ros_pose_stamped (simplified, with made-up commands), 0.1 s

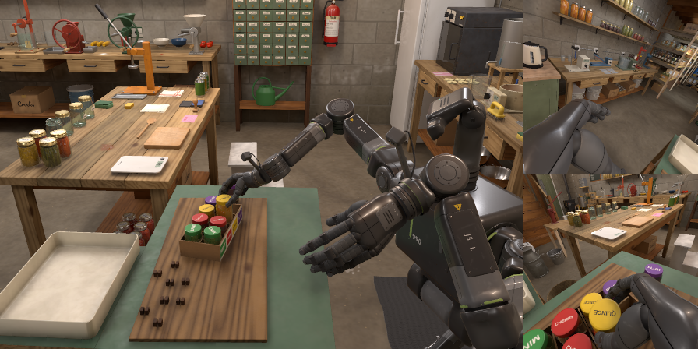R 464 -547 143, 66 3 -75, 4 -100 -1, 48, tips 15 14 125, 24 77 126, 6 77 125, -10 43 56, -22 42 51. L 482 170 446, 57 -57 -59, -73 -68 -5, 96, tips 15 12 123, 21 -106 124, 4 -106 125, -13 -107 122, -28 -104 102. Base. Camera 789 739 871, -30 -85 -43, -94 33 0
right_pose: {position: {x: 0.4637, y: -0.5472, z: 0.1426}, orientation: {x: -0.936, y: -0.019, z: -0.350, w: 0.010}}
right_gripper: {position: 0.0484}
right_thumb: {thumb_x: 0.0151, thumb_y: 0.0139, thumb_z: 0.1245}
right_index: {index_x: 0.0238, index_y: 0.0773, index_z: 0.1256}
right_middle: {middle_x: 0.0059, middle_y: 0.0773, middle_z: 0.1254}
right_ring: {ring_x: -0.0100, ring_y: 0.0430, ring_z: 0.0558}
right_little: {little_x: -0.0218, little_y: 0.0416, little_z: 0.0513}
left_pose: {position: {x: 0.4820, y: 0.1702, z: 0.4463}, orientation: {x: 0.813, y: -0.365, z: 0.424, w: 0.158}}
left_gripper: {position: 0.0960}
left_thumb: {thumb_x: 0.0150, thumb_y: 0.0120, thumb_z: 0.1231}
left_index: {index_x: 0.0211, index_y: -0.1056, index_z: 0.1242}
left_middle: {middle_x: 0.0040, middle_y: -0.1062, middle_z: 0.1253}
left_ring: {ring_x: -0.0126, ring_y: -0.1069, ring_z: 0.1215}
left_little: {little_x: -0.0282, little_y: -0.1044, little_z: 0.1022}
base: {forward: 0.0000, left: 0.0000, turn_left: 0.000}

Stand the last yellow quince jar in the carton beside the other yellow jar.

right_pose: {position: {x: 0.4626, y: -0.5467, z: 0.1185}, orientation: {x: -0.936, y: -0.018, z: -0.351, w: 0.010}}
right_gripper: {position: 0.0339}
right_thumb: {thumb_x: 0.0185, thumb_y: 0.0432, thumb_z: 0.1183}
right_index: {index_x: 0.0228, index_y: 0.0618, index_z: 0.1230}
right_middle: {middle_x: 0.0056, middle_y: 0.0628, middle_z: 0.1213}
right_ring: {ring_x: -0.0101, ring_y: 0.0433, ring_z: 0.0556}
right_little: {little_x: -0.0212, little_y: 0.0408, little_z: 0.0521}
left_pose: {position: {x: 0.4819, y: 0.1709, z: 0.4461}, orientation: {x: 0.813, y: -0.365, z: 0.425, w: 0.159}}
base: {forward: -0.0001, left: -0.0001, turn_left: 0.000}
